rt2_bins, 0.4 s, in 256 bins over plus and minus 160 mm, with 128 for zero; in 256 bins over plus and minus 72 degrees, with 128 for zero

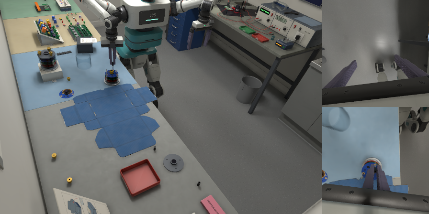R 320 -366 121, 0 0 -100, 28 96 0, 9. L 491 155 235, 0 0 -100, 0 -100 0, 128. Base. Camera 1523 -828 948, -59 44 -68, 50 86 11

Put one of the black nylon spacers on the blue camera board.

0 128 128 118 128 128 128 255 128 128 128 128 128 128 0 128 128 128
